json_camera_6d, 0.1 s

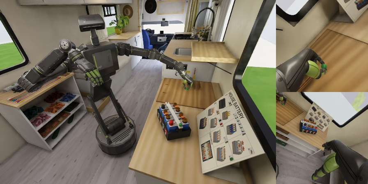R -265 -69 746, 6 83 55, 89 20 -40, 96, tips 15 -12 123, 21 106 124, 4 106 125, -13 107 122, -28 104 102. L 459 -34 1171, 7 83 56, -84 -26 48, 5, tips 14 -31 124, 16 -58 126, 7 -44 64, -10 -41 57, -21 -41 52. Base. Camera 726, -7 -83 -56
{"right": {"position": [-0.265, -0.069, 0.746], "rotation": [0.444, -0.519, 0.730, 0.894, 0.201, -0.400], "gripper": 0.096, "thumb": [0.015, -0.012, 0.123], "index": [0.021, 0.106, 0.124], "middle": [0.004, 0.106, 0.125], "ring": [-0.013, 0.107, 0.122], "little": [-0.028, 0.104, 0.102]}, "left": {"position": [0.459, -0.034, 1.171], "rotation": [-0.539, 0.501, -0.677, -0.840, -0.257, 0.478], "gripper": 0.005, "thumb": [0.014, -0.031, 0.124], "index": [0.016, -0.058, 0.126], "middle": [0.007, -0.044, 0.064], "ring": [-0.010, -0.041, 0.057], "little": [-0.021, -0.041, 0.052]}, "base": [0.000, 0.000, 0.000]}

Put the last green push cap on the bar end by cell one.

{"right": {"position": [-0.265, -0.068, 0.746], "rotation": [0.444, -0.520, 0.730, 0.894, 0.200, -0.401], "gripper": 0.096, "thumb": [0.015, -0.012, 0.123], "index": [0.021, 0.106, 0.124], "middle": [0.004, 0.106, 0.125], "ring": [-0.013, 0.107, 0.122], "little": [-0.028, 0.104, 0.102]}, "left": {"position": [0.423, -0.025, 1.132], "rotation": [-0.637, 0.465, -0.614, -0.768, -0.317, 0.557], "gripper": 0.000, "thumb": [0.017, -0.046, 0.120], "index": [0.018, -0.044, 0.121], "middle": [0.007, -0.045, 0.062], "ring": [-0.010, -0.041, 0.057], "little": [-0.021, -0.042, 0.051]}, "base": [0.000, 0.000, 0.000]}
